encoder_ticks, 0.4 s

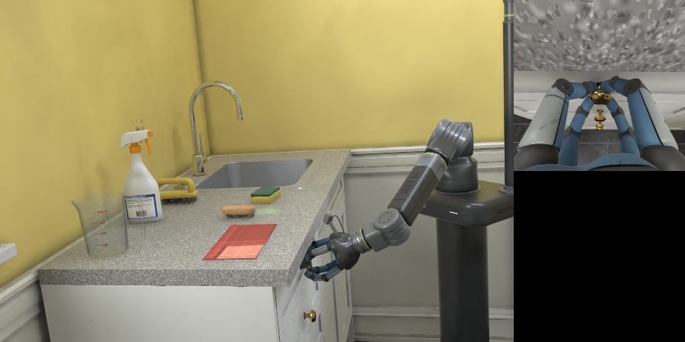R joints -42 75 -31 55 134 -50 66, 746 134 796, 64 -64 -43, -71 -29 -64, 23, tips 0 -16 145, 16 -2 144, 1 23 145, -19 -1 144. Camera 1607 1421 1393, -49 -85 -20, -85 51 -9
1565,2897,1691,2678,3570,1481,2802,23,0,-16,145,16,-2,144,1,23,145,-19,-1,144

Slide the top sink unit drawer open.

1542,2888,1690,2699,3567,1472,2818,8,0,9,128,-14,1,123,0,-14,121,16,0,120
